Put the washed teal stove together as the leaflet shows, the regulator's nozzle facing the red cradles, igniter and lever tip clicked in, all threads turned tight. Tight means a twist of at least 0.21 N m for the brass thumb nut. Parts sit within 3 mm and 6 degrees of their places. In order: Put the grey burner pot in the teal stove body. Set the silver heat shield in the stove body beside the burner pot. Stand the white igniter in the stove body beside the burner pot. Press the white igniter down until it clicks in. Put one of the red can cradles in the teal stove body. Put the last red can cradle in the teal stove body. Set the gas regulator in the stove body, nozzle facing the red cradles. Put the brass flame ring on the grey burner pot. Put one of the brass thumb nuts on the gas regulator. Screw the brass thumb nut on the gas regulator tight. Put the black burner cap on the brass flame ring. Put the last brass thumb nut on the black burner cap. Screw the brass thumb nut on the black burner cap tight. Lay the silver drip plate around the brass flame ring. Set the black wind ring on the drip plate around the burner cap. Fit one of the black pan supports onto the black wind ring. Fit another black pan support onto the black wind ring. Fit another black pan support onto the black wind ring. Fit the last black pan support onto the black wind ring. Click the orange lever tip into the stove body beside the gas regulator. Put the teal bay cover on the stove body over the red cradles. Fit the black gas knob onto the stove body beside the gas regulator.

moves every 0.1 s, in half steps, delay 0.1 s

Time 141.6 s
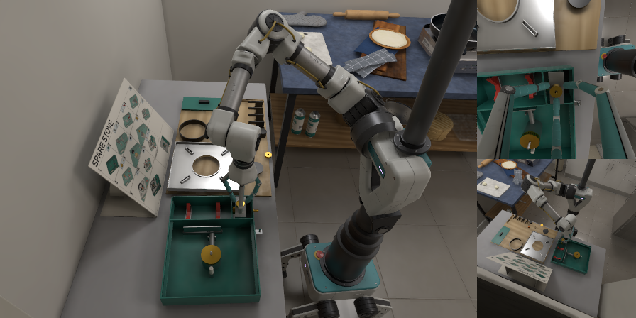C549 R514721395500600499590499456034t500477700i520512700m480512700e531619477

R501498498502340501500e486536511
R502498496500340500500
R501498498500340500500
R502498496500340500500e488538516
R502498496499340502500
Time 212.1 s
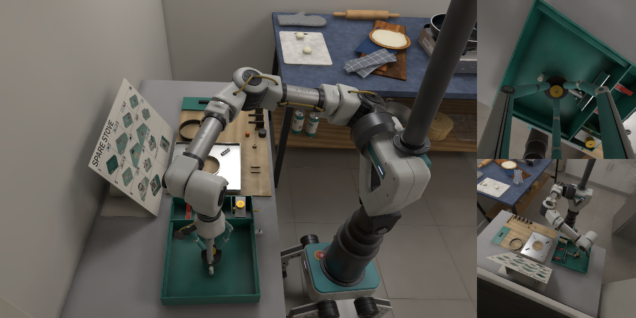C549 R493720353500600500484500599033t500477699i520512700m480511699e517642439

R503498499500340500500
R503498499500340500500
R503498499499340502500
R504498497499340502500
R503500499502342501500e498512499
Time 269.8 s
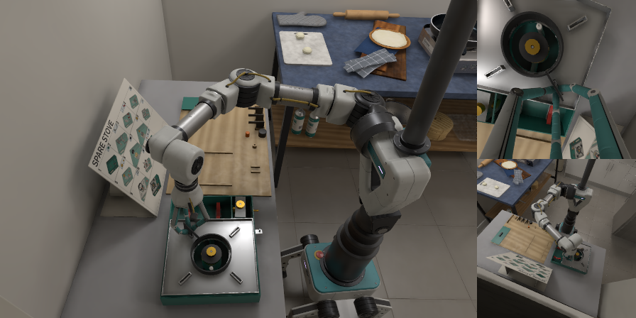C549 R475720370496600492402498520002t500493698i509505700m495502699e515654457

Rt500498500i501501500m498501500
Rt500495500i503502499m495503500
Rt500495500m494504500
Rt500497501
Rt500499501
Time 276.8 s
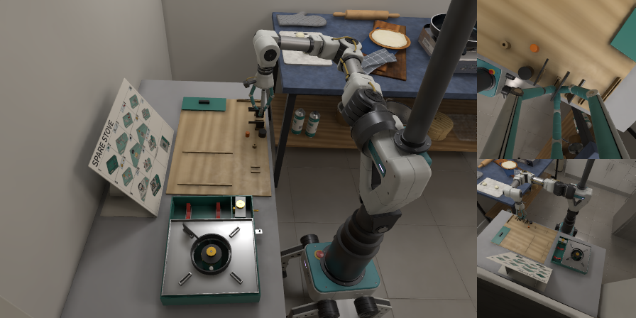C549 R535726514500600500501500600000t500492699i504504699m496504699e619669542

hold
hold
R498470486500506500500
R491446467500512500500
R478426430500524500500
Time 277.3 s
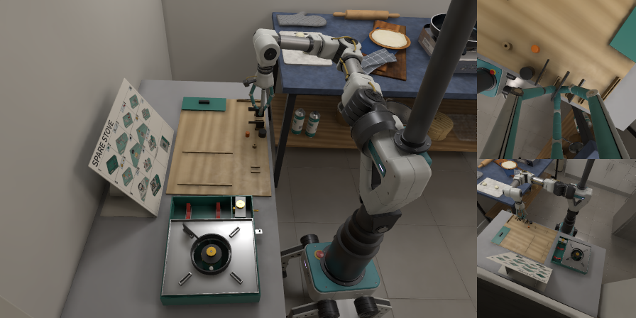C549 R535723513500600500503500600000t500492699i504504699m496504699e617668543

R468422396500536500500
R458430367502548501500
R455440350501554498500
R454452342501556498500
R453460340500558500500
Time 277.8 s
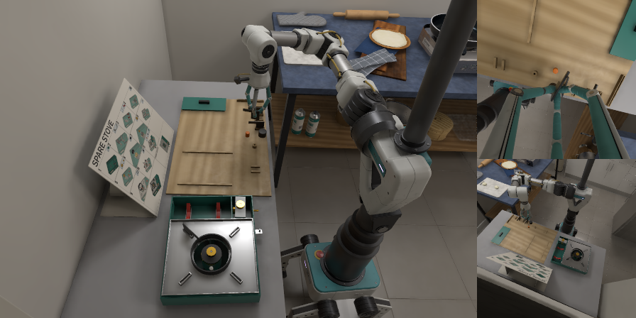C549 R528711492500600500529500596000t500492699i504504699m496504699e599663542

R451468339500558500500e347456453
R452470337500560500500e351452442
R451474339500560500500
R451478339499560502500
R452482342499560502500
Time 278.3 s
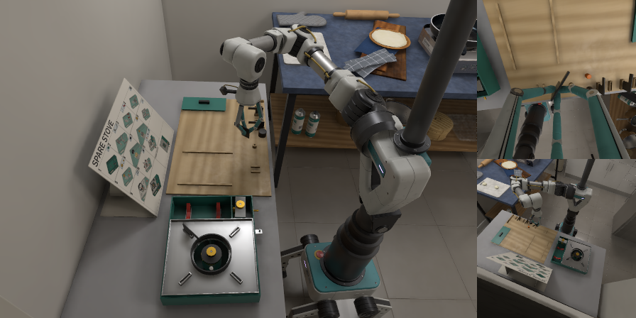C549 R517705460501600501565499576000t500492699i504504699m496504699e567654532

R454486342499558502500
R453488340500558500500e384462391
R450490336499560502500e392458379
R450490336501560503500e400464372
R451492339501560503500e410472368
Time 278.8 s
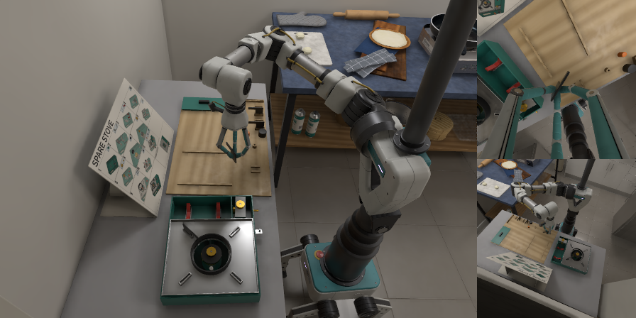C549 R506703424501600501592498540000t500492699i504504699m496504699e536643505

R453494340499558502500e420476362
R451496339499558502500
R452500337499558502500
R451502339501560503500
R451504339501560503500
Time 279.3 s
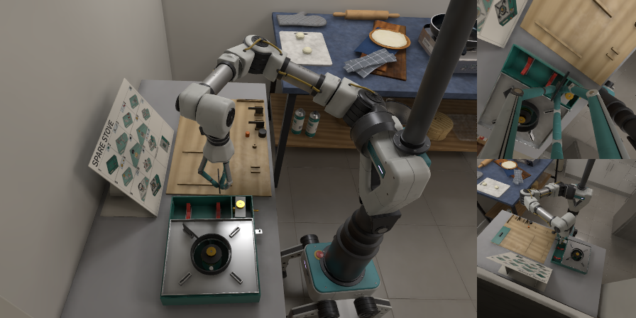C549 R496702396502600502600498505000t500492699i504504699m496504699e524639481

R451506339501558503500
R452508342500558504500
R453512344500556504500
R453516344500556504500
R454522347499556502500
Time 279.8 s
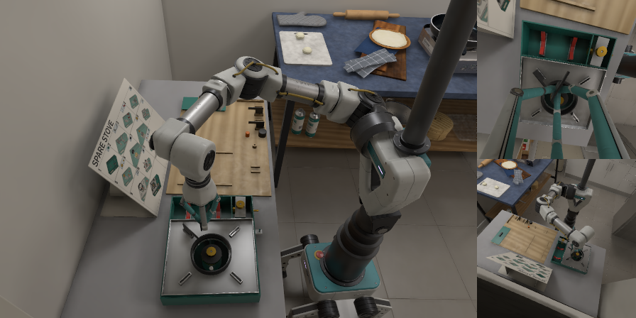C549 R485705361502600503592499461000t500492699i504504699m496504699e517639441

R455530354499554502500
R459536367500548504500
R470540397500538504500
R481540429500526504500
R489530464
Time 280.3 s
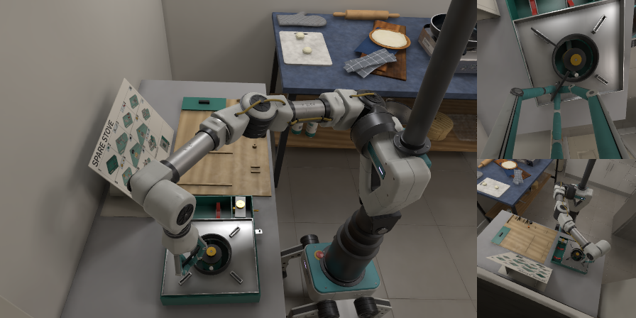C549 R477712336502600503576500434000t500492699i504504699m496504699e522646410

hold
R500504496499502502500
hold
hold
R502498501
R498502499505500498500
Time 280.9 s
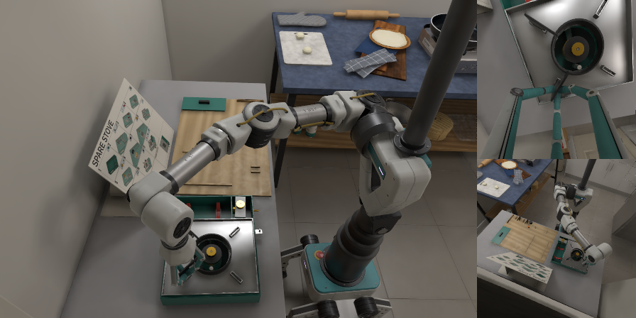C549 R476714334501600502574501432000t500492699i504504699m496504699e523647408

R497506496513500491500
R500510496517500488500
R506508496
hold
hold
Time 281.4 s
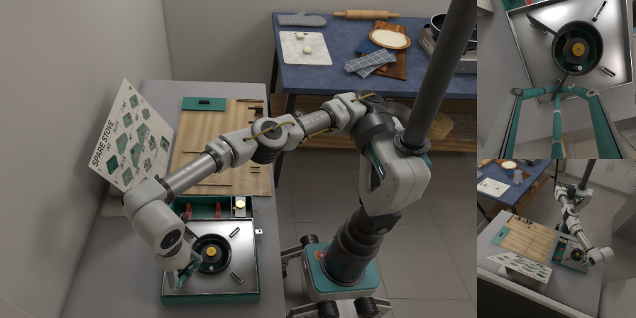C549 R476716333507599509574501432000t500492699i504504699m496504699e529651396

hold
hold
hold
hold
hold
R506498505
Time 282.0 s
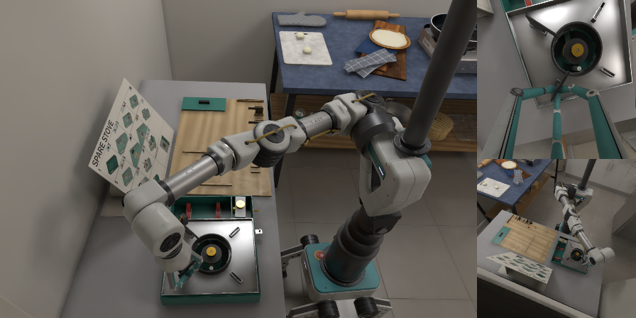C549 R476716334507599510574502432000t500492699i504504699m496504699e530652395

hold
R506498505
hold
hold
hold
R503492504492500507500
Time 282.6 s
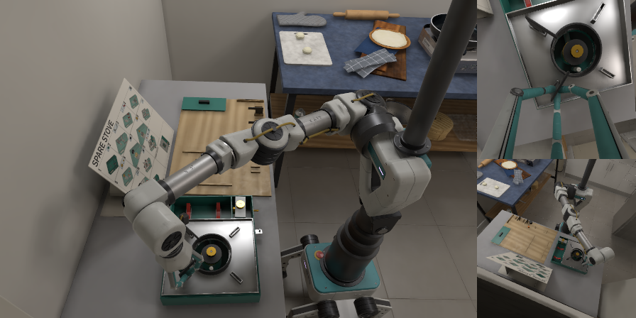C549 R476716334507599510574502432000t500492699i504504699m496504699e529651396

R505486504487502514500
R505484504485502513500
hold
hold
hold
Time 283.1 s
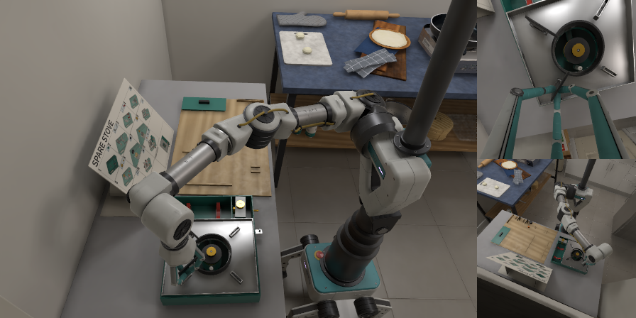C549 R476714334501600504573502432000t500492699i504504699m496504699e523647408

hold
hold
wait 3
R502498496
hold
hold
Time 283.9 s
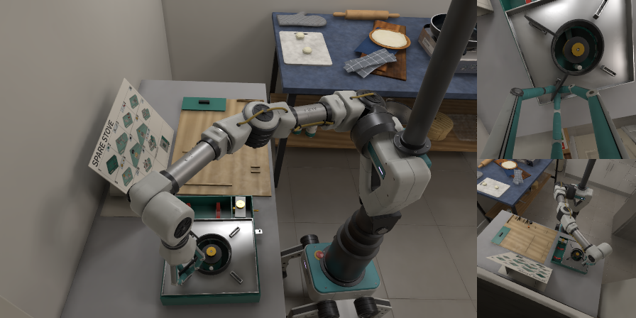C549 R476714334501600503573501432000t500492699i504504699m496504699e523647408

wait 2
R504498502
R501498507 B500502501
R498498519 B500505503
R494498531500502500500 B500508505
R493498539502504501500 B499511507
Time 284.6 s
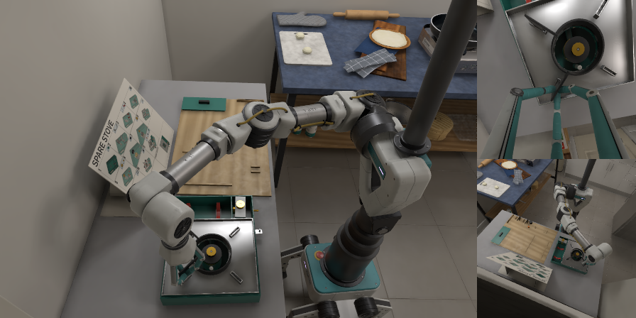C549 R476714334501600503573501432000t500492699i504504699m496504699e523647408

R492498549 B499513509
R489498555502504501500 B499514510
R488498558500504500500 B499514510
R488498558500506500500 B499513509
R490496553 B500511507
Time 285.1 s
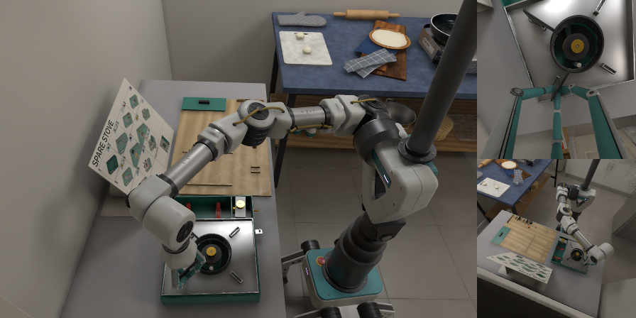C549 R477715332500600503574502432000t500492699i504504699m496504699e519646409

R494496541 B500509506
R495498529501502498500 B500506504
hold
hold
hold
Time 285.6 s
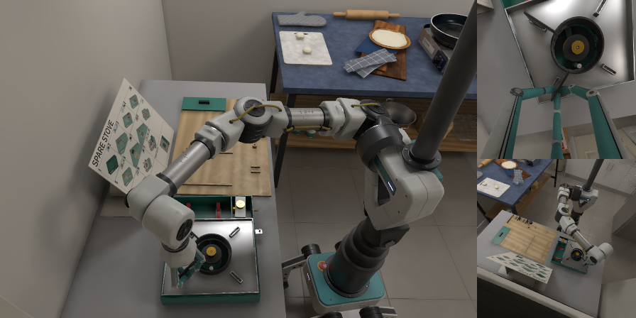C549 R476714333501600503573502432000t500492699i504504699m496504699e518645410

hold
hold
R503498499
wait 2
R500504496511500492500
R499510493519500484500
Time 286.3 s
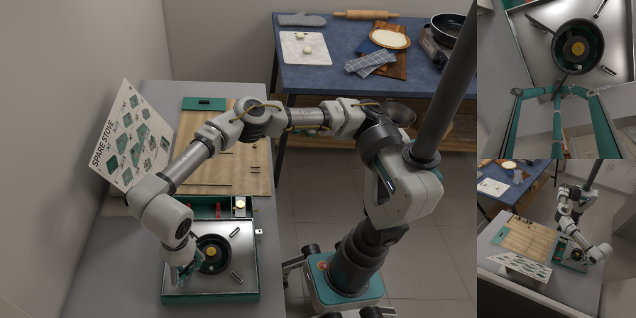C549 R476715334501600503573502432000t500492699i504504699m496504699e518645410

R500512491521498484500
R502508492517498488500
R504504495510500494500
R503504499
R499504502
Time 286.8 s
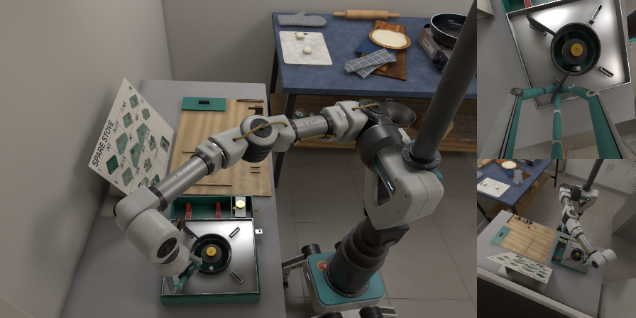C549 R476716333510598514574502432000t500492699i504504699m496504699e522649395

hold
R500500500
R502500496
R500502496498500504500
R502502496494500508500
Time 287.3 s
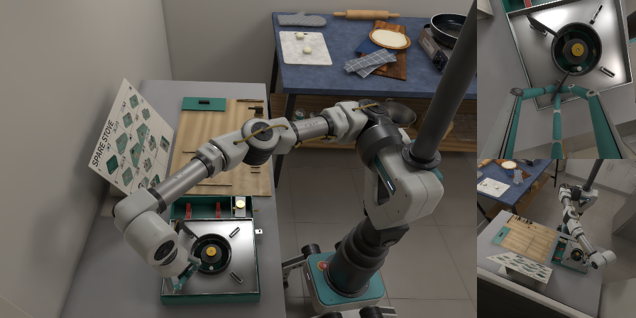C549 R476717333510598515574502432000t500492699i504504699m496504699e523650394

R505504504484500515500
R511502510477500520500
R513502511481500517500
hold
hold
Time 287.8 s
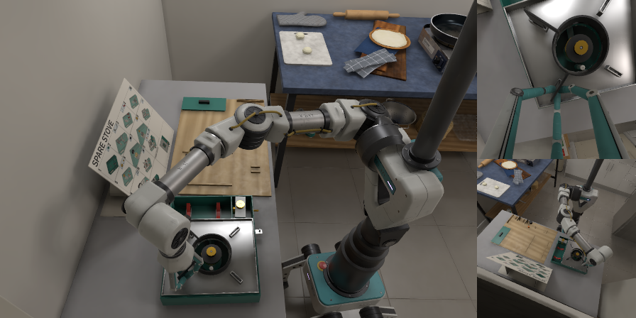C549 R476718334501600505573503432000t500492699i504504699m496504699e518647409

R505498498498500499500
hold
hold
hold
R503506499
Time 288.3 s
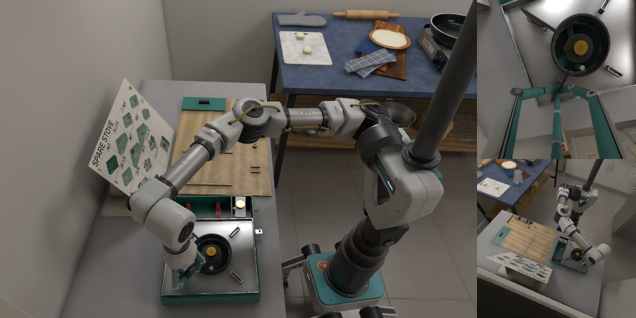C549 R476719334500600503573502432000t500492699i504504699m496504699e517647411

R503512499t500511496i489492495m512492495
R503514499t500504499i496497499m504497499
Rt500499500i501500500m499500500
Rt500499500i501500500m499500500
Rt500499499i501501499m499501499
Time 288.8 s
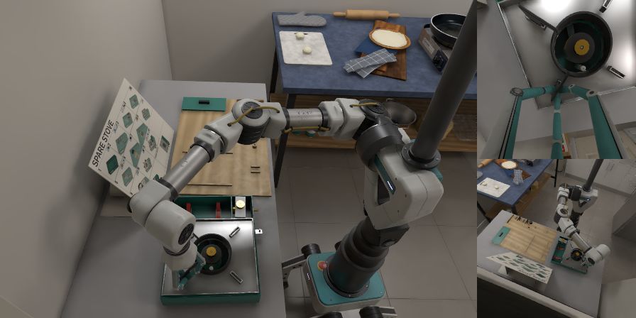C549 R476720334500600503573502432003t500490700i505505699m495505699e517648411

Rt500498499i502501499m498501499
R503498499t500495500i505502500m495502500
Ri505502501m495502501
Rt500498501i504501501m496501501
hold
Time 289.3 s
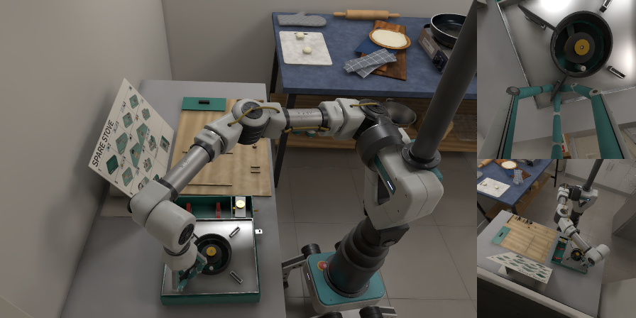C549 R476721334500600503573502432013t500485699i510507699m490507699e517648411

Rt500501500
Rm499500500
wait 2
R503470499
R505440504t500498500i503501500m498501500
R513414533500498500500t500497500i503502500m497502500
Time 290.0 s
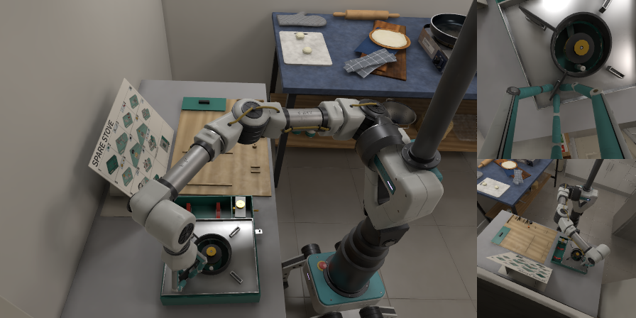C549 R476719334500600503573502432015t500486700i512507700m488507700e517648411

R525410568
R536422606500496500500
R544442630500496500500
R547460642500496500500
R549470648501494498500
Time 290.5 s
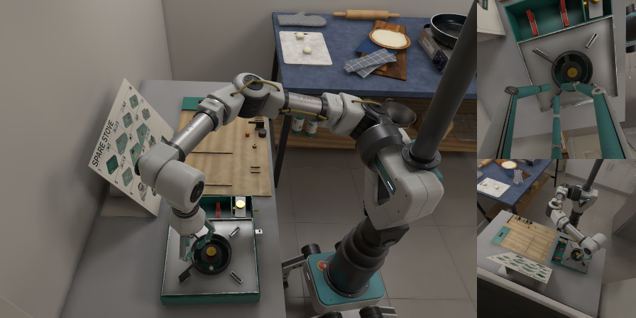C549 R482703353499600503575503434022t500483700i515509700m485509700e517637434

R550476650501494498500
R551480653501494498500
R551484653501496498500
R552488651501496498500e547504647
R551490649501496498500
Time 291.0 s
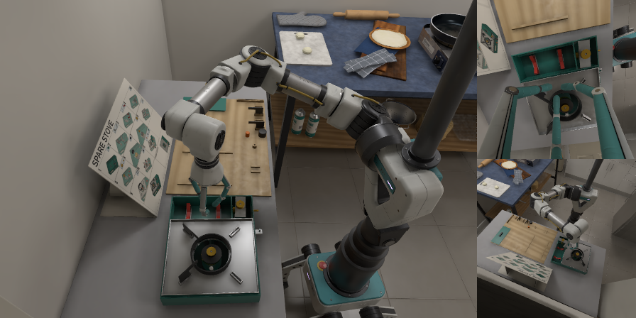C549 R492700384499600502577502436022t500483700i515509700m485509700e523637466

R551492649501494498500
R551494649
R548494650501494498500
R550494650
R551496653501494498500
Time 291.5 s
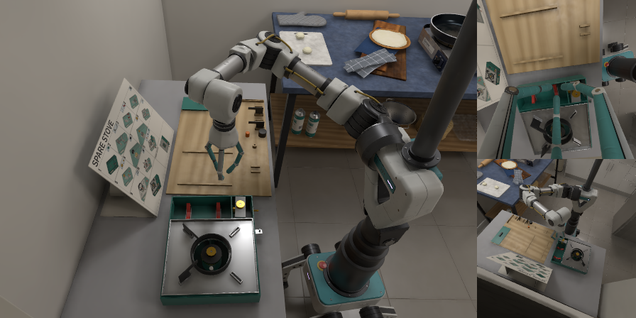C549 R501699415499600501579502439022t500483700i515509700m485509700e537641494

R553498654e609538619
R552500651501494498500e615540606
R549500648e619542599
R548502645501494498500e620546587
R549504648
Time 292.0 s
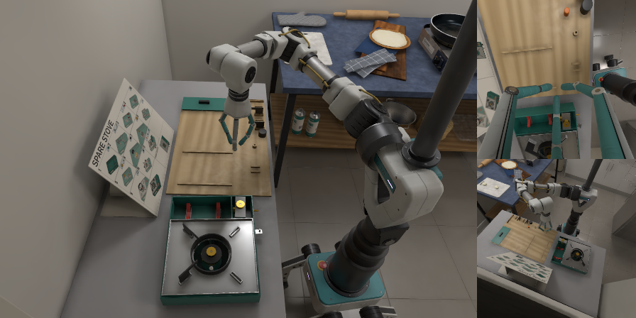C549 R511699446499600501582501442022t500483700i515509700m485509700e560649516

R550506650501494498500
R552506651
R550508650501494498500
R551510649
R549512648503496499500
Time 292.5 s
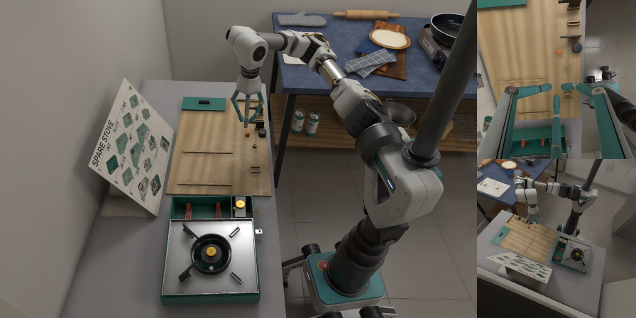C549 R520701476500600500584500445022t500483700i515509700m485509700e586660528

R550514650502496501500
R549518652502494501500e610552511
R550522650
R548526645500496500500e596532504
R547530633501496498500
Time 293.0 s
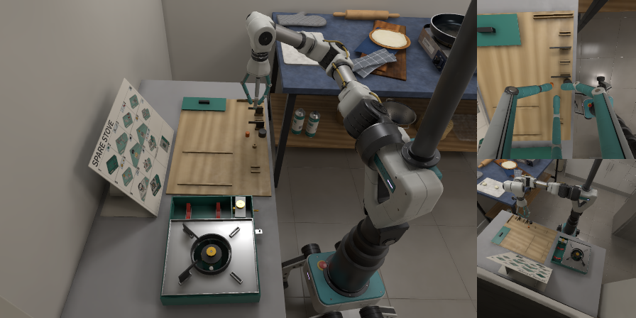C549 R529705504499600500585500448022t500483700i515509700m485509700e604668530

R542536620501496498500
R533542593503496499500
R522542566
R514530536
Re530454497
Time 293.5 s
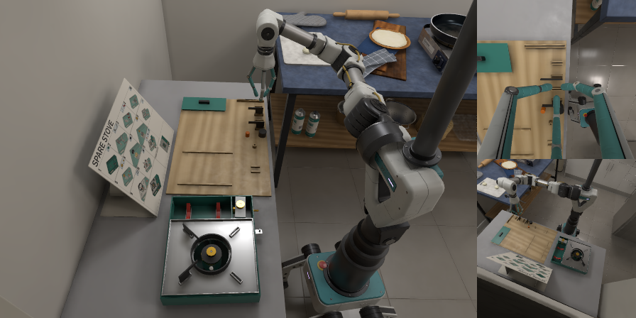C549 R536713525500600500586500450022t500483700i515509700m485509700e619672530

hold
hold
hold
hold
hold
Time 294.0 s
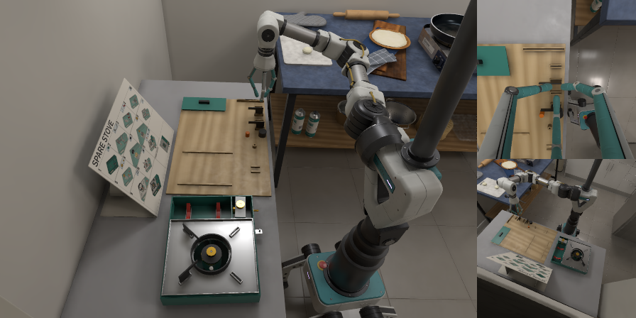C549 R536714526500600500587500450022t500483700i515509700m485509700e622666530

hold
R501516498e509490500
R501536498499498502500e512484499
R501554498e514480498
R501562498e514490498
R501564498e510498498
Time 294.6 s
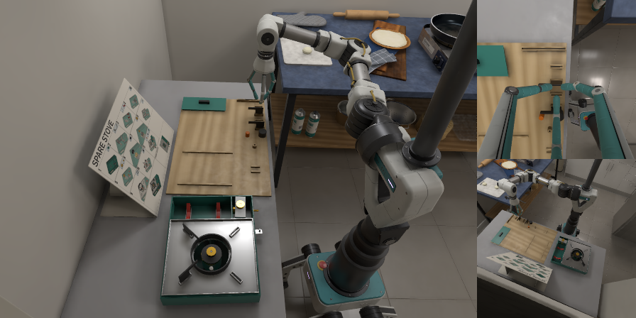C549 R536719526500600500587500450022t500483700i515509700m485509700e623664530

R501564498
R503556499
R503548499
R501530498
hold
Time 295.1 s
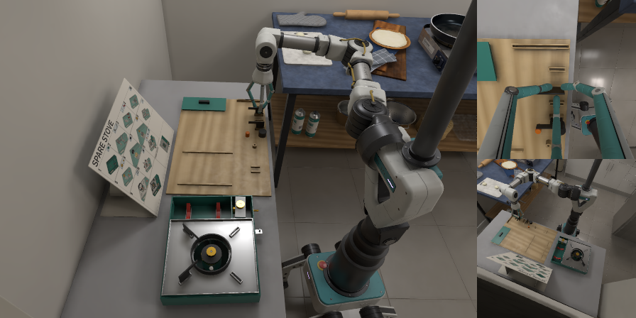C549 R535732526500600500587500451022t500483700i515509700m485509700e625664529

R502504496
Rt500503500i497498500m503498500
R504498497t500505500i496497500m505497500
Rt500505500i496497500
Rt500505500i495497500m505497500
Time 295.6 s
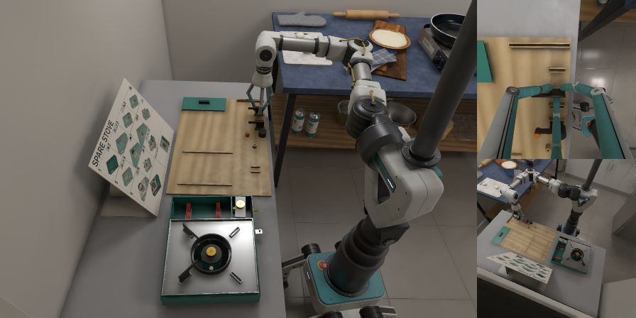C549 R535734526500600500587500451016t500486700i512507700m488507700e625664529

Rt500505500i495497500m505497500
Rt500505500i495497500m505497500
Rt500506500i495497500m500500499
Rt500503500i498500500m503498499
Rt500506497i493497496m510494496
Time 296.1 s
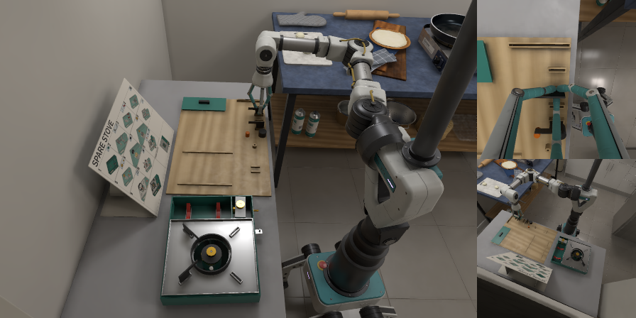C549 R535734526500600500587500451003t500493700i506503700m490506700e625664529

Rt500510495i487493493m516490493
Rt500511495i485492493m518490492
R501492498m518490492
R501486498
R501474498t500511496i485492493m518489492
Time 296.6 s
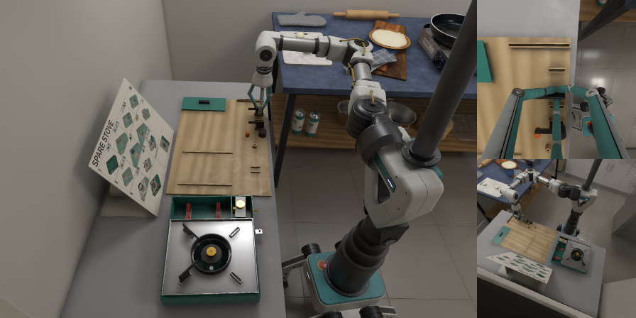C549 R535733526500600500587500451000t500495699i504502699m492505700e625664529

R503466499
R503460499t500511495
R503460499t500512495i484491493m519488492
R504470497m519488491
hold
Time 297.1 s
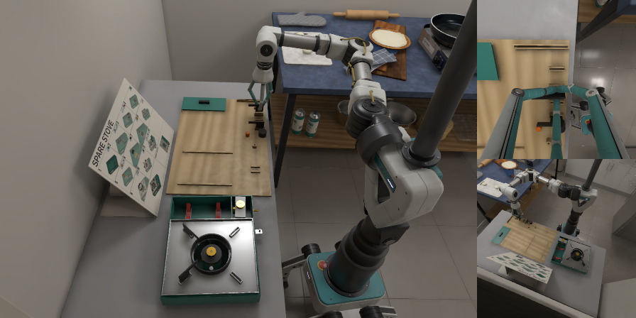C549 R535728526499600500587500451000t500495698i505502699m492505700e625663529

hold
hold
R501496498
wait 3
R501496498
hold
hold
R498476477500498500500e490506502
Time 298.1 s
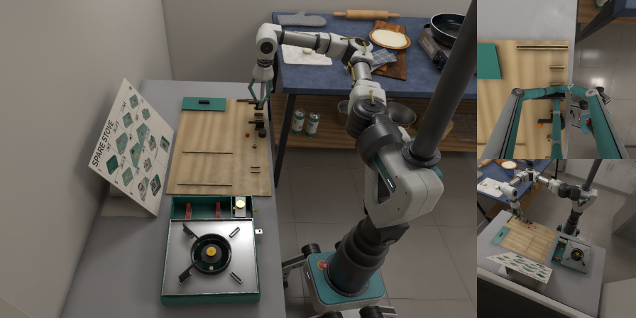C549 R535726526500600500587500451000t500495699i505502699m492505700e625663529

R494458453500494500500e479506503
R487446416500488500500e464506505
R482446385501482498500e448498506
R479452363498480499500e431496505
R477458354499478497500e424494506
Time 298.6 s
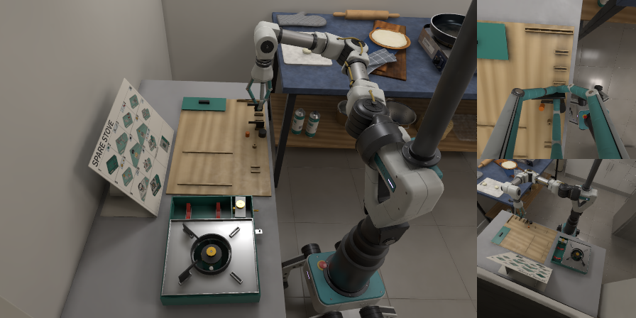C549 R533718513500600500590500457000t500495699i505502699m492505700e620664530

R476464347498478499500e408500502
R476468342498476499500
R475470339498476499500
R477474340496476498500
R476478342496476498500
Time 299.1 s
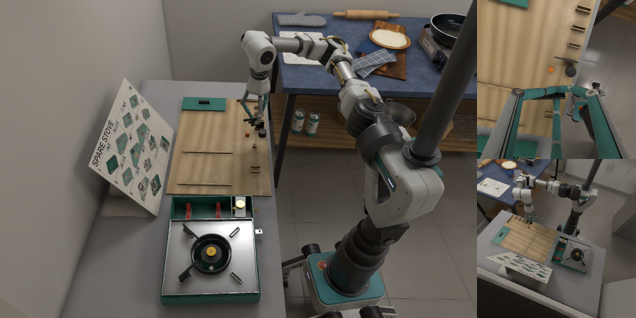C549 R527711479500600500596499473000t500495699i505502699m492505700e596662530

R475480344496476498500
R477482345498476499500
R478484343498478499500
R476484342497478501500
R476486342497476501500
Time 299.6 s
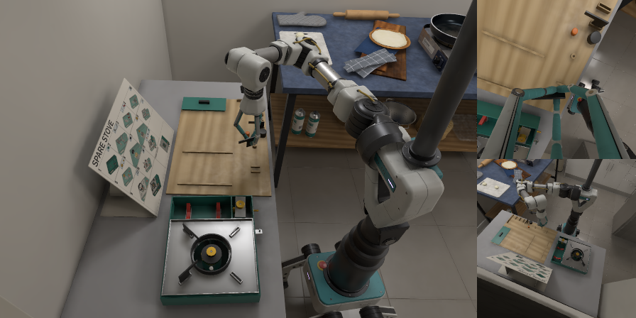C549 R521708448502600499599498489000t500495699i505502699m492505700e566660520

R477488345496476500500e373488419
R477490345496476498500e377488410
R477492345497478501500e383482397
R477494340497476501500
R476498342497476501500
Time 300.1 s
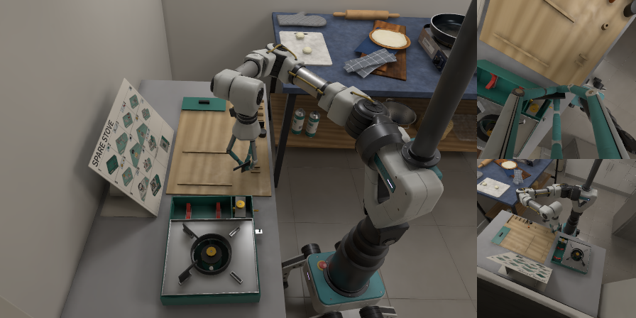C549 R516707417502600498600498505000t500495699i505502699m492505700e539657500

R477500345497476501500
R476504347497478501500
R478508347497478501500
R479516355497480501500
R481522369497480501500
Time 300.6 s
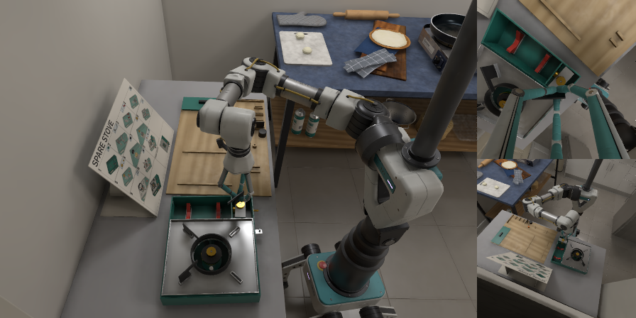C549 R511708386503600497598497521000t500495699i505502699m492505700e521656473

R487530398497484501500e468508418
R490532429
R497526461497494501500
hold
hold
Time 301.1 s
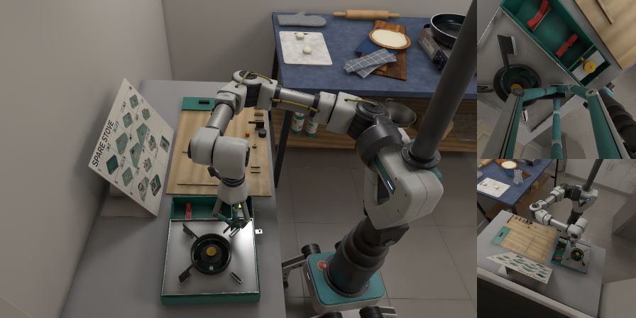C549 R509714372504600496596498529000t500495699i505502699m492505700e517658461

R503500499499500502500
hold
hold
R504504502491500509500
R505510507481500517500
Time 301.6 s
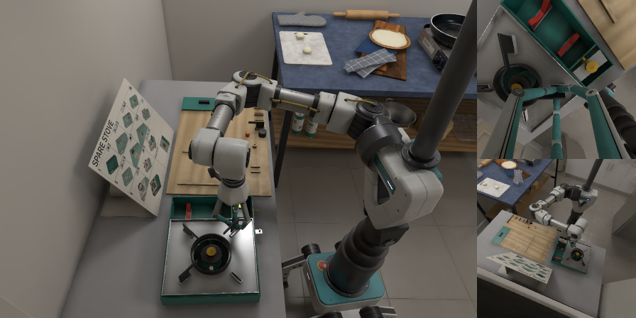C549 R508714372503600496596498529000t500495699i505502699m492505700e517658461

R507510508480500519500
R507506508481502516500
R505506503
R503506499
R504504495
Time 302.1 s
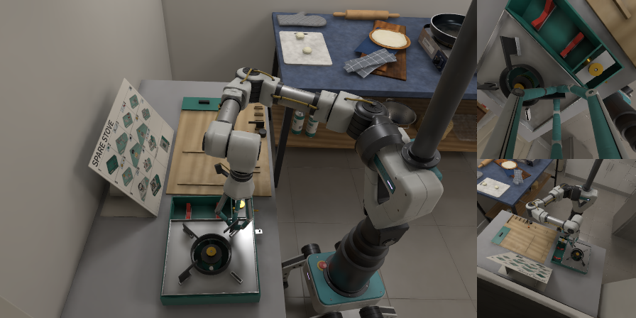C549 R508717372493598484595511527000t500495699i505502699m492505700e520661470

R504502495
R505502498
R506502501
R505502503504500497500
R504500502507500495500
